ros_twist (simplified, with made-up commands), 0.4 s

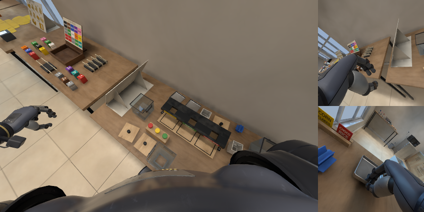R -49 -472 765, -13 -11 -98, -74 -65 17, 0, tips 15 40 124, 24 52 125, 7 53 124, -10 41 65, -21 39 59. L 399 411 1138, 26 -4 -97, -95 17 -26, 22, tips 15 -28 124, 24 -65 125, 7 -65 125, -10 -40 66, -22 -39 59. Base. Camera 118 -11 1593, 52 -8 -85, -16 -99 0

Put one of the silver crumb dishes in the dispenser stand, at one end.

right_twist: {linear: {x: 0.077, y: 0.072, z: 0.104}, angular: {x: 0.00, y: 0.00, z: 0.39}}
right_gripper: {position: 0.000}
right_thumb: {thumb_x: 0.003, thumb_y: 0.022, thumb_z: -0.016}
right_index: {index_x: -0.004, index_y: -0.016, index_z: -0.009}
right_middle: {middle_x: -0.002, middle_y: -0.015, middle_z: -0.008}
right_ring: {ring_x: 0.000, ring_y: 0.000, ring_z: -0.006}
right_little: {little_x: 0.001, little_y: 0.000, little_z: -0.006}
left_twist: {linear: {x: 0.000, y: 0.000, z: 0.000}, angular: {x: 0.00, y: 0.00, z: 0.00}}
left_gripper: {position: 0.022}
left_thumb: {thumb_x: 0.000, thumb_y: 0.000, thumb_z: 0.000}
left_index: {index_x: 0.000, index_y: 0.000, index_z: 0.000}
left_middle: {middle_x: 0.000, middle_y: 0.000, middle_z: 0.000}
left_ring: {ring_x: 0.000, ring_y: 0.000, ring_z: 0.000}
left_little: {little_x: 0.000, little_y: 0.000, little_z: 0.000}
cmd_vel: {linear: {x: 0.000, y: 0.000}, angular: {z: 0.000}}
